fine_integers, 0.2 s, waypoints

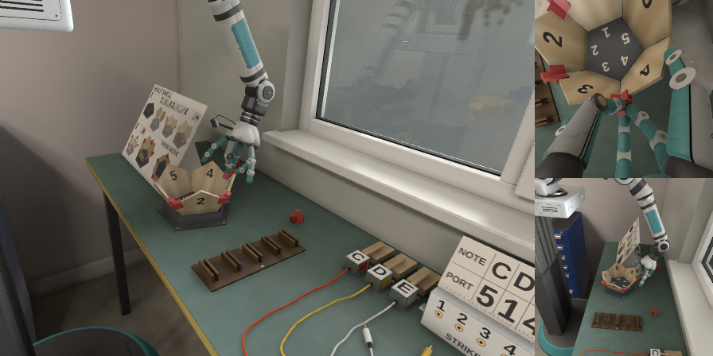R 545 -47 104, -40 -6 -91, 87 30 -40, 5, tips 0 -10 145, 89 -29 145, 6 7 145, -6 10 145, -89 -29 145. Base. Camera 50 -834 486, 58 71 -40, 79 -60 7
54546,-4744,10381,-16520,-22768,4161,456,0,-977,14495,8883,-2895,14478,572,746,14513,-645,974,14512,-8917,-2934,14458,0,0,0

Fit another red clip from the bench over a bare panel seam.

53262,-4737,8939,-16436,-22612,4287,1199,0,1461,12655,8963,-2922,14459,-835,-1127,12844,719,-1064,12919,-8922,-2947,14451,-1,10,0
